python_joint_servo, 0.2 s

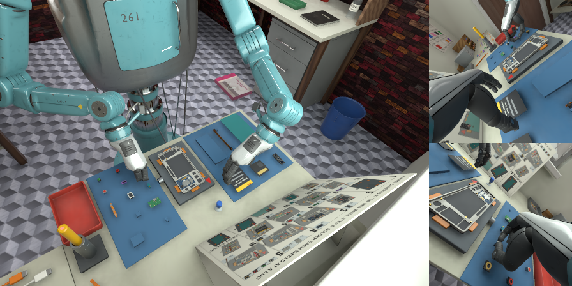R joints 0 29 -37 121 -9 -72 50, 360 -174 14, -1 0 -100, 100 -5 -1, 0, tips 18 36 106, 19 54 108, 6 44 68. L joints 47 11 -38 63 63 -73 -64, 524 66 51, 1 0 -100, -9 100 0, 81, tips 15 1 124, 21 -94 125, 4 -94 125. Torso joints 319. Base. Camera 761 -257 641, -47 42 -77, 58 81 9
right.servo_j([-0.007, 0.514, -0.640, 2.112, -0.158, -1.256, 0.878])
right.gripper.move(0.000)
right.move_thumb(0.018, 0.036, 0.106)
right.move_index(0.019, 0.054, 0.108)
right.move_middle(0.006, 0.044, 0.068)
left.servo_j([0.815, 0.195, -0.657, 1.091, 1.105, -1.267, -1.109])
left.gripper.move(0.081)
left.move_thumb(0.015, 0.001, 0.124)
left.move_index(0.021, -0.094, 0.125)
left.move_middle(0.004, -0.094, 0.125)
torso.move(0.319)
base.move(0.000, 0.000, 0.000)

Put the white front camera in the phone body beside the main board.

right.servo_j([-0.003, 0.517, -0.634, 2.144, -0.146, -1.288, 0.868])
right.move_thumb(0.018, 0.039, 0.104)
right.move_index(0.019, 0.051, 0.106)
right.move_middle(0.006, 0.044, 0.067)
left.move_thumb(0.015, 0.002, 0.124)
left.move_index(0.021, -0.094, 0.126)
